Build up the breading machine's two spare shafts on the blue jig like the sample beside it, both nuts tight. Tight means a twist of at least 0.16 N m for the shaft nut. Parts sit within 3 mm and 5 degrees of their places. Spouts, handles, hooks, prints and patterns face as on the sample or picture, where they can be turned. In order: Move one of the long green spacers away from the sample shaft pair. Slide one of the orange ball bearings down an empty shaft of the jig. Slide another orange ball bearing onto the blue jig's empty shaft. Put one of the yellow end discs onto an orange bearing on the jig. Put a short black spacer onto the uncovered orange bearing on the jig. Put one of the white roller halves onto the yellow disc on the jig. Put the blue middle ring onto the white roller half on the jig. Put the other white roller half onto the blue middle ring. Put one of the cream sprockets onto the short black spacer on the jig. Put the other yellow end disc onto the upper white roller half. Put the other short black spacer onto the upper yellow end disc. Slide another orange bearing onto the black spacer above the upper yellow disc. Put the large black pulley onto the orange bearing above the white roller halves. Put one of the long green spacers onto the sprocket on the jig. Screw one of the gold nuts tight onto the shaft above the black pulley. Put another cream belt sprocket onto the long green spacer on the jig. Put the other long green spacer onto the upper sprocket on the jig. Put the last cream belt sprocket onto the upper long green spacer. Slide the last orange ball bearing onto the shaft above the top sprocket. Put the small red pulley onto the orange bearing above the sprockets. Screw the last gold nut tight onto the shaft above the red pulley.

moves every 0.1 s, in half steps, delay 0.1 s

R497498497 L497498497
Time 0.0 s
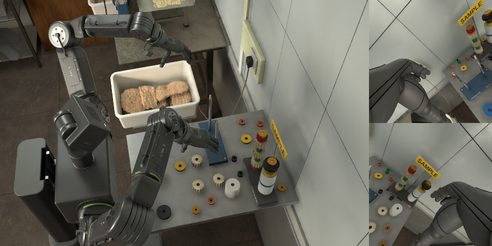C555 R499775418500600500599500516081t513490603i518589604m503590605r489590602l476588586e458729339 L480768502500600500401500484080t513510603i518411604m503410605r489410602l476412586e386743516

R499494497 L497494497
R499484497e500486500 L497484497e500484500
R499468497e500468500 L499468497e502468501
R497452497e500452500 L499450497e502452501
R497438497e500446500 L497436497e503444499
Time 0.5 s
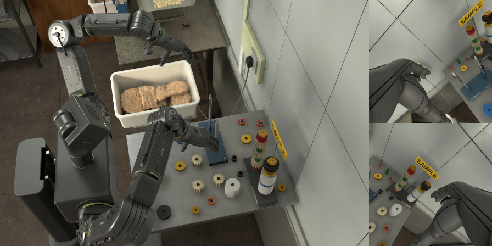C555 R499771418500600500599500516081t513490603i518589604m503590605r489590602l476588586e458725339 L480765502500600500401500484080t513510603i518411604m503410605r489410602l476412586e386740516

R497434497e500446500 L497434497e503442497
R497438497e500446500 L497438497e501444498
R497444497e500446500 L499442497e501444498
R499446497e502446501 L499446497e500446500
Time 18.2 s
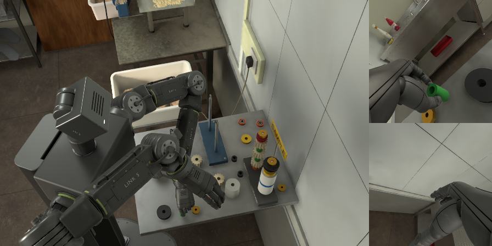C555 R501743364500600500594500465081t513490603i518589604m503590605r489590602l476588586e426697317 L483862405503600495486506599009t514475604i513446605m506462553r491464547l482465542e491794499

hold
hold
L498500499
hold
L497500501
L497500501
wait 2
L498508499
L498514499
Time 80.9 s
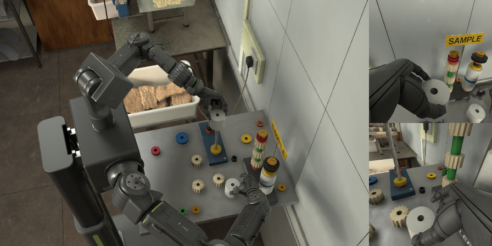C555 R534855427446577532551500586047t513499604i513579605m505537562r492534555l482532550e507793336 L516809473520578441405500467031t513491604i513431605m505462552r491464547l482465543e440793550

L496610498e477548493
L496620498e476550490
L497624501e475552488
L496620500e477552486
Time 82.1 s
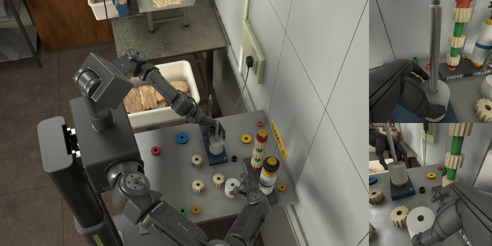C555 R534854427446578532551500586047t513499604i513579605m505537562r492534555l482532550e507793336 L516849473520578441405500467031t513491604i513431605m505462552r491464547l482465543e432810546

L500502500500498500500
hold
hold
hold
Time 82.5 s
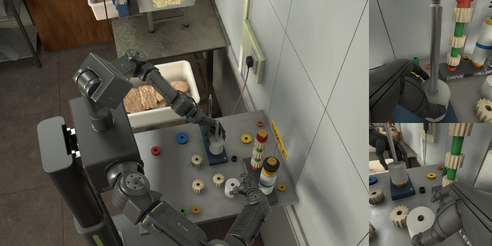C555 R534854427446578532551500586047t513499604i513579605m505537562r492534555l482532550e508793336 L516849473521578441406500467032t514491604i513431605m505462552r491464547l482465543e432810545

L498500499t500492499i500508499
L498498499t501500500i500501500
Lt500501500i500499500
L497494501t500501500i500498500
L492488503503498497500t500502500i500498500
L486480507509496495500t500502500i500497500
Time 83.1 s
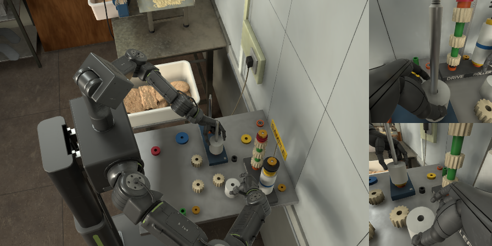C555 R534855427446577532551500586047t513499604i513579605m505537562r492534555l482532550e508793336 L516848473521578441406500466035t514493604i513429605m505462552r491464547l482465543e432810545

L477476504514494493500t500507500i500492500m500501504r500502502l500500502
L468476498519496491500t499508500i500492500m500502506r500501502l500501503
L456480506519500491500m500501507r500502505l501502503
L444488520515508491500m500500505r500500504l501501504
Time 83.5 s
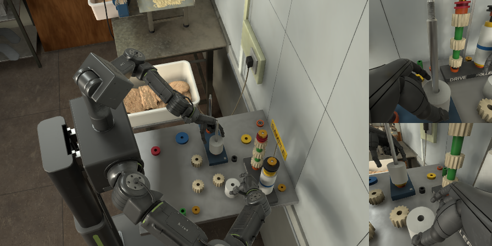C555 R534854427446577532551500586047t513499604i513579605m505537562r492534555l482532550e507793336 L512845474526582449407508465046t513501604i513421605m505464558r491465550l482467546e430810546

L428496544509522495500m500500504r500500502
L417504561503534497500r500500502l500500502
L415514569497542501500l500500501
L421522565494546504500r500500502l500500501
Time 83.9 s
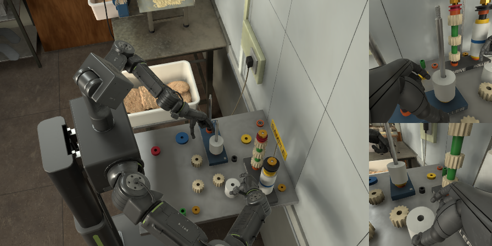C555 R534854427446577532551500586047t513499604i513579605m505537562r492534555l482532550e508793336 L500845482520583448403511480047t513502604i513420605m505464562r491466553l482467549e415799553

L437530554493548508500
L453534541493548508500l501500501
L470536531493544506500r500500501
R498500499 L481538525494540504500
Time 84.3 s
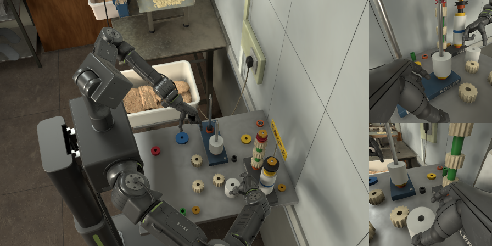C555 R534854427446578532551500586047t513499604i513579605m505537562r492534555l482532550e508793336 L490851489501581442400506507047t513502604i513420605m505464562r491466555l482467550e410788556

L487540521496538505500r500501501
L486542518498542506500
L482540517495544507500
L478538517495544507500e526524495
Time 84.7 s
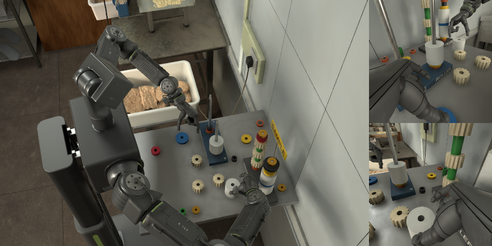C555 R534855427446578532551500586047t513499604i513579605m505537562r492534555l482532550e508793336 L487858493485580442404503529047t513502604i513420605m505464562r491466556l482467550e414789555

L478534517495538507500
L479532515498532506500
L481530509498524504500
L484528502501518503500
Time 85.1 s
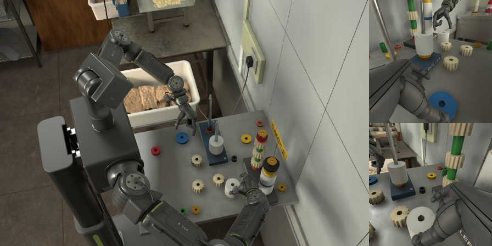C555 R534855427446578532551500586047t513499604i513579605m505537562r492534555l482532550e508793336 L484863496471578444412501547047t513502604i513420605m505464562r491466556l482467550e417793555

L490520498
L494512498502506501500
hold
hold
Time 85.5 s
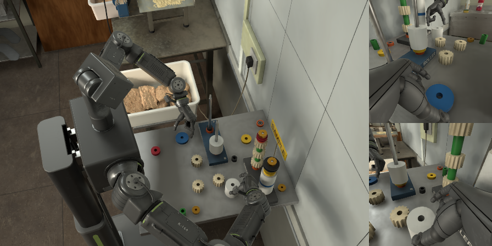C555 R534855427446578532551500586047t513499604i513579605m505537562r492534555l482532550e507793336 L482866496468578446414500551047t513502604i513420605m505464562r491466556l482467550e418794554

hold
L495508491
L491516485
L490524483
L493522486
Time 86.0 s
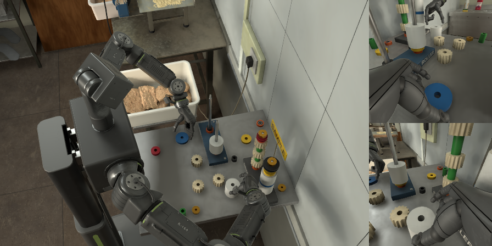C555 R534855427446578532551500586047t513499604i513579605m505537562r492534555l482532550e508793336 L482868494468578446414500551047t513502604i513420605m505464562r491466556l482467550e419795554

L495518491
hold
L498504499
hold
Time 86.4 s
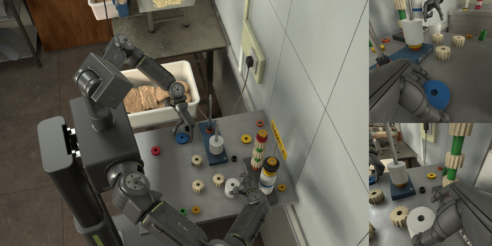C555 R534855427446578532551500586047t513499604i513579605m505537562r492534555l482532550e508793336 L481871493468578446414500551047t513502604i513420605m505464562r491466556l482467550e419797553

L498500499
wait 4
L499498497
hold
hold
hold
L498500499t500496500i500503500
L498502499t500491500i500509500
Lt500488500i500512500
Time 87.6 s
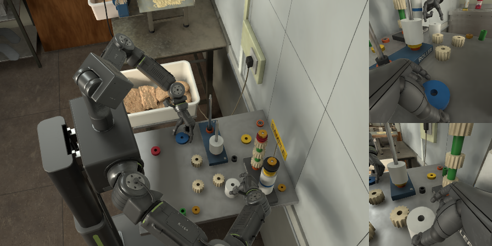C555 R534855427446578532551500586047t513499604i513579605m505537562r492534555l482532550e508793336 L481871493468578446414500551044t513500604i513422605m505464562r491466556l482467550e419797553

Lt500496500i500504500
Lt500492500i500508500m500500499r500500498l500500499
L498496499t501486499i501513499m500500497l500500498
L498482499500498500500t501485499i501515499r500500497
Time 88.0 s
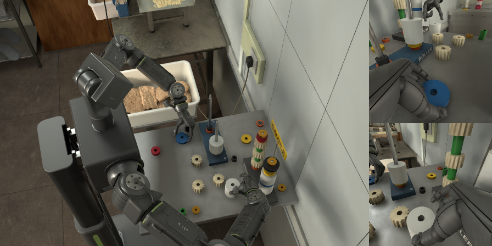C555 R534855427446578532551500586047t513499604i513579605m505537562r492534555l482532550e508793336 L481871493468578446414500551034t513493604i513429605m505464561r491466554l482467549e420797553

L501462498500496500500t501484499i501516499m500500497l501500498
L507436494500490500500i501517498m500500497r500500498l501500498
L513412488500482500500t500484498r500500498
L521392480498472499500m500500497r500500498l500500498
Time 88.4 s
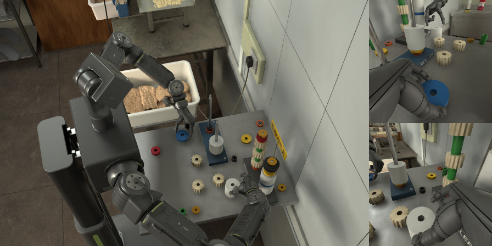C555 R534855427446577532551500586047t513499604i513579605m505537562r492534555l482532550e507793336 L482863492471578445412500547033t513493604i513430605m505464557r492467552l483467547e417793555

L527378476498466499500
L531370472498460499500m500500498r500500498l500500498e479444509
L532368470498458499500
L533366468497458501500m500499498r500499498l500499498
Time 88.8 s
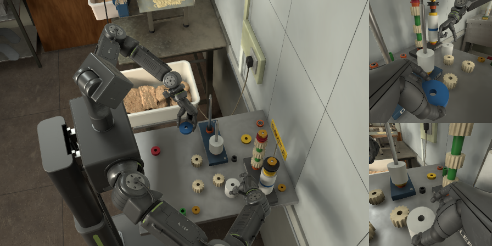C555 R534855427446577532551500586047t513499604i513579605m505537562r492534555l482532550e508793336 L488843488483578440404500528033t512493604i513430605m505464554r492467550l482467545e413784556

L534368471497458501500
L539368473497458501500
L545372475498456499500
L553382472498456499500t502483498r500499499l500499499
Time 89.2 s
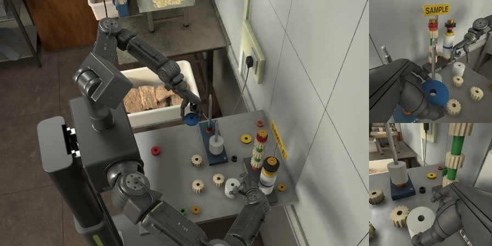C555 R534855427446577532551500586047t513499604i513579605m505537562r492534555l482532550e508793336 L495821484497578438400500505033t512493604i513430605m505463553r492466548l482466543e413778557

L560396470498454499500
L566424465498456499500e592484492
L570452462498458499500e602486488
L567478458498464499500
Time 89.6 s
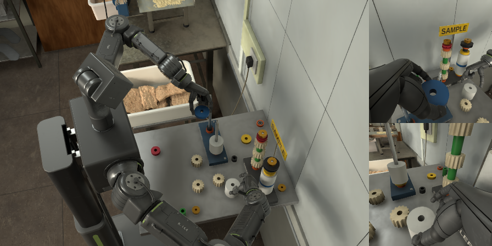C555 R534855427446578532551500586047t513499604i513579605m505537562r492534555l482532550e508793336 L506807478512578439402500480033t513492604i513430605m505463553r492465547l482465542e426775556

L562494460498472499500t500484499r500499499
L548504468498482499500
L533506477
L516504487499494497500
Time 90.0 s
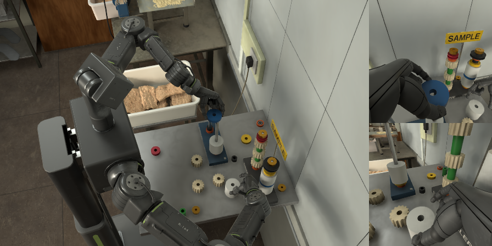C555 R534855427446577532551500586047t513499604i513579605m505537562r492534555l482532550e508793336 L515807473520578440405499468033t512493604i513430605m505463553r492464547l482465542e439776553

hold
hold
L498500499
hold
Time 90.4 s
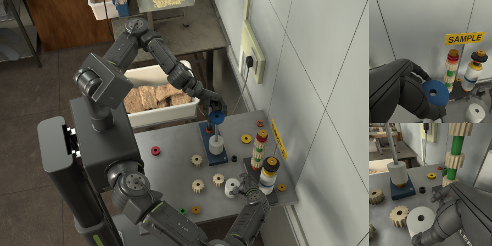C555 R534855427446578532551500586047t513499604i513579605m505537562r492534555l482532550e507793336 L516807472521577440406500467033t512493604i513430605m505463553r492464547l482465542e440776552

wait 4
L497500501
hold
hold
R490508504 L497502501
R484516508 L498504499
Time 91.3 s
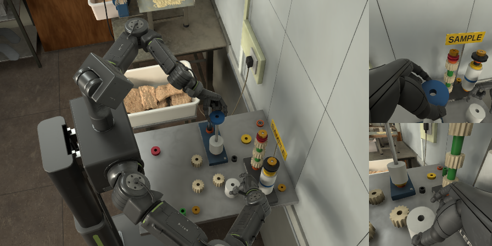C555 R534855427446578532551500586047t513499604i513579605m505537562r492534555l482532550e507793336 L516808472521577440406500467033t512493604i513430605m505463553r492464547l482465542e440776552

R481522509 L498510499
R484522507 L498516499
R490518503 L498522499
R495512502 L497528501502500501500
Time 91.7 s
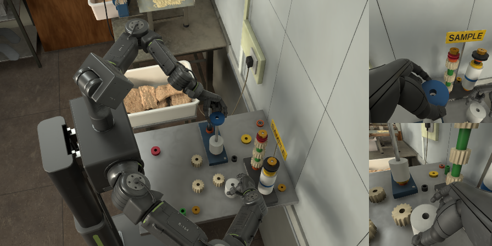C555 R531859428446577532551500586047t513499604i513579605m505537562r492534555l482532550e507795336 L516810472521577440406500467033t512493604i513430605m505463553r492464547l482465542e440778552

L496536500
L496544500
L496554498
R498498499 L498566499
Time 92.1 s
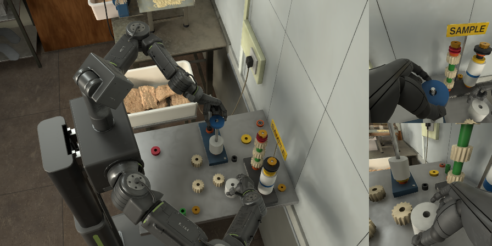C555 R531859428446578532551500586047t513499604i513579605m505537562r492534555l482532550e507796337 L516817472521578441406500467033t512493604i513430605m505463553r492464547l482465542e440782552

L498582499e500540496
L497594501e499546493
L496598498e499548491
L496596498
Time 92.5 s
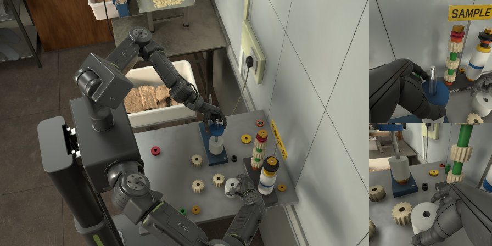C555 R531859428446578532551500586047t513499604i513579605m505537562r492534555l482532550e507796337 L516831472521578441406500467033t512493604i513430605m505463553r492464547l482465542e440789551

L496580498
L497564501
L497542501
L497528501
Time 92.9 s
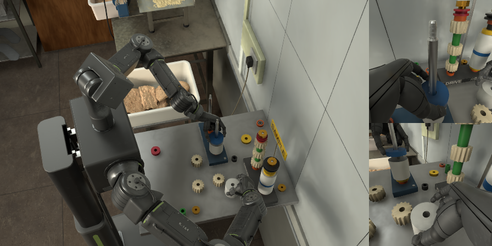C555 R531859428446578532551500586047t513499604i513579605m505537562r492534555l482532550e507796337 L516843472521578441406500467033t512493604i513430605m505463553r492464547l482465542e440796549

hold
L498506499
hold
hold
hold
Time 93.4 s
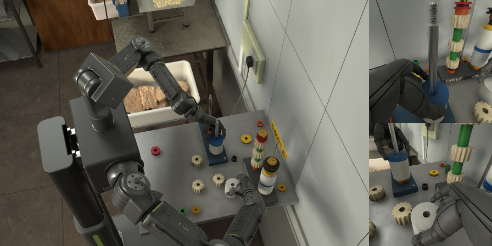C555 R531859428446578532551500586047t513499604i513579605m505537562r492534555l482532550e507796337 L516845472521578441406500467033t513493604i513430605m505463553r492464547l482465542e439797549

R498500499t500506500i500493500 Lt501492500i501508500
Rt500512500i500488500 L498498499t499500500i500500501
Rt500509500i500493500 L498496499t500501500i500499500
R498500499t500505500i500495500l500500499 L497494501t500501500i500499500
Rt500508500i500491500m500500498r500500498l500500498 L492488503501498498500t500502500i500499500
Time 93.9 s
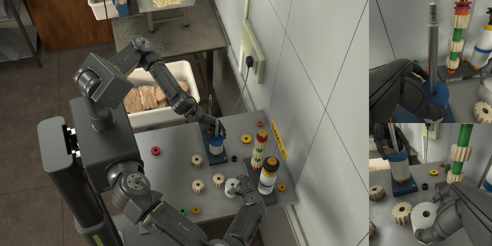C555 R531859428446577532551500586034t513508604i513571605m505537562r492534555l482532550e507796337 L516845472521578441406500467037t513495605i513428606m505463553r492464547l482465542e440796549

Rt501514499i501485499m500500497l501500498 L487480505502494494500t500503500i500498500
Rr500500498l501501498 L478474502504490491500t500506500i500494500m500501503r500501503l501502502
R497496501t500516498i501484498m500500497r500500498l501501498 L468474500505490489500t500504500m500500505l500502504
R496482498r500500498 L452482513502496490500m500500506r500501506l500501503
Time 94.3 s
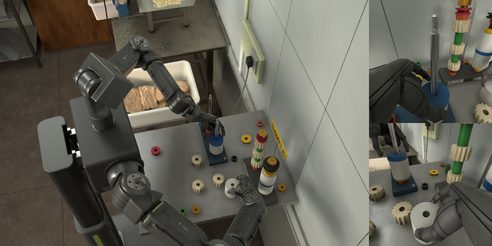C555 R531859428446577532551500586032t513509604i513569605m505537559r492534553l483533547e507796337 L514841473526578443407504463044t512499605i513422606m505463556r492465549l482467544e437797550

R497464497m500500497r500500498l500500498 L437490533497504490500m500500505r500500504l500500505
R497434492501498498500t502516498r500500498l500500498e499462482 L419502545492514494500m500500504r500500502
R494408493501496498500 L409510543489520495500m500500503r500500502
R490386504500494500500m500500498r500500498l500500498 L414524515487524499500
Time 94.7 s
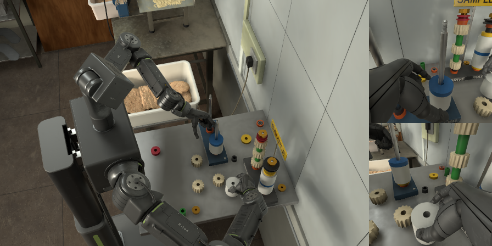C555 R531851427446578532550500586031t512509604i512569605m505537556r492534550l482533545e507791334 L503841479527575440406507467045t513500605i513422606m505463561r492465553l482467549e422793554

R485374522500492500500 L427536479489526500500l500500501
R482372544500492500500 L449550436490526503500r500500501e510528491
R479378563500492500500m500501498r500501498l500501499 L467558402491526505500
R476382574499492502500e535450540 L487558380493526506500r500501501
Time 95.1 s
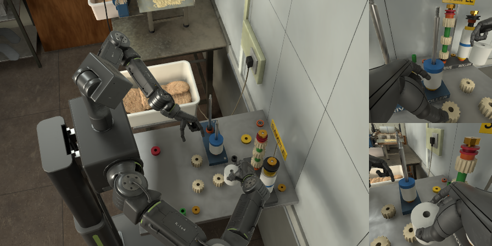C555 R528831433445578530547500588032t512509604i512569605m505537554r492534549l482534544e509783334 L492848471517572433402505480045t513500605i513422606m505463562r492466554l482467550e419796554

R474384578499490502500 L500554368495524507500
R475382576500492500500 L513546369496524505500
R474382574502492501500 L520540376496522505500
R474382574502492501500 L526534394497518503500e593550441
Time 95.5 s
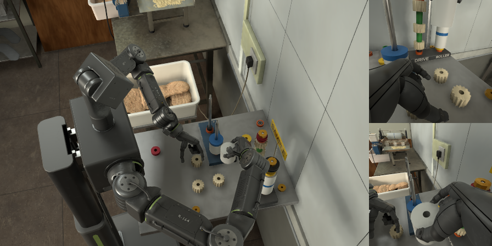C555 R525812446443578526543500590032t512509604i512569605m505538553r492535547l482534543e515775342 L493856450505570429400501494045t513500605i513422606m505463562r492466555l482467550e435809545

R473388577502490501500 L525530413499514502500e578538446
R471408587500490500500 L519526439499510502500e556526458
R468434593500490500500 L510522461e534520471
R469466591 L504514480e516512483
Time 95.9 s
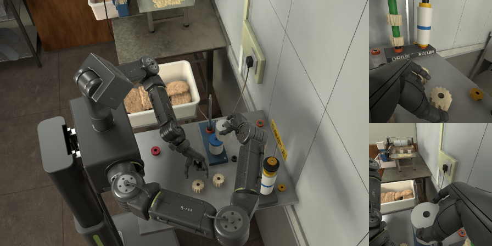C555 R521797459442578523537501593032t512509604i512569605m505538553r492535547l482534543e520768355 L497861438499570428400500501045t513500605i513422606m505463562r492466555l482467550e445815537

R472488579502496501500r499501499l500501500 Le507506492
R478502560503498499500
R483506541
R489504521
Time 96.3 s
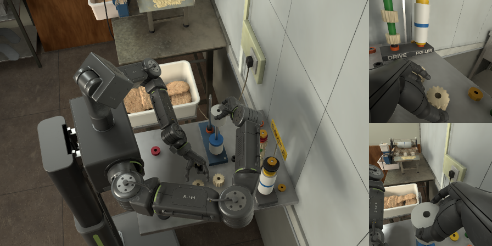C555 R517796471441578522535500594032t512509604i512569605m505538553r491536547l482535543e523766365 L497862437499569428400500501045t513500605i513422606m505463562r492466555l482467550e446815536

R494500508500500500500
hold
R498498499
hold
hold
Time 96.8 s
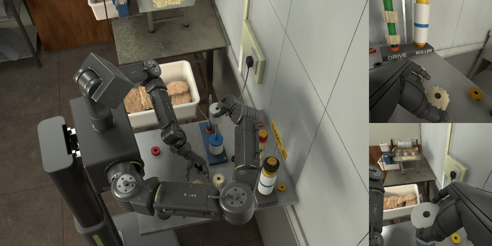C555 R517796472441578522535500594032t512509604i512569605m505538553r491536547l482535543e523766366 L497862437499569428400500501045t513500605i513422606m505463562r492466555l482467550e446815537

R498500499 L497510490t500496500i500504500
R500504500 L498518484
R500510500 L499524482t500499500i499500500
R501516498e501504503 L499522487t500494500i500504500m500500499
R499522497 L497518490t500499500i500501500m500500501
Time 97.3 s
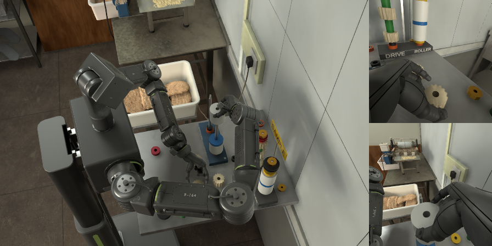C555 R517797472441578522535500594032t512509604i512569605m505538553r491536547l482535543e523767366 L497865435499569428400500501041t513497605i512424606m505463562r492466555l482467550e446818534

R496526498 L497512497t500496500i500503500m500501500
R496534498 L498506499t500502500i500499500m500500501
R498544499
R498560499
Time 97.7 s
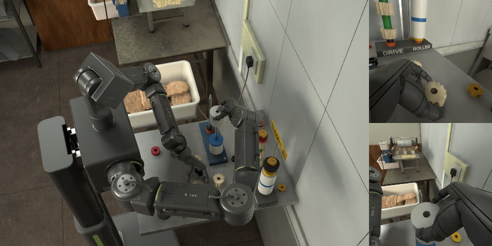C555 R517802472441578522535500594032t512509604i512569605m505538553r491536547l482535543e524769366 L497867435499569428400500501037t513495605i513426606m505464562r492466555l482467550e446819533

R498580499
R498598499e501548507
R498608499e500554506
R498600499e499550508
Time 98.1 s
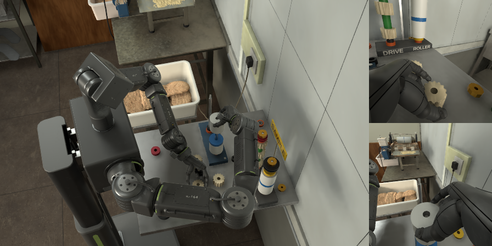C555 R517816472441578522535500594032t513509604i512569605m505538553r491536547l481535543e524777367 L497867434499569428400500501039t513496605i513426606m505463563r492466555l482467550e446819533

R496582498e498542506
R496558498
R498536499
R498518499
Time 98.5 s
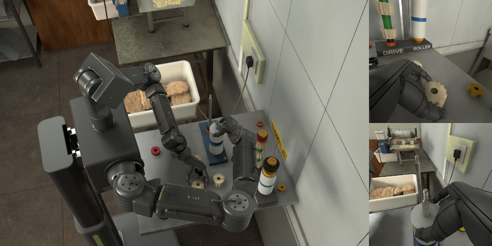C555 R517829472441578522535500594032t513509604i512569605m505538553r491536547l481535543e523783368 L497867435499569428400500501039t513496605i513426606m505463563r492466555l482467550e446819533

hold
hold
hold
Rt500512499i501488499 Lt500498500i500501500
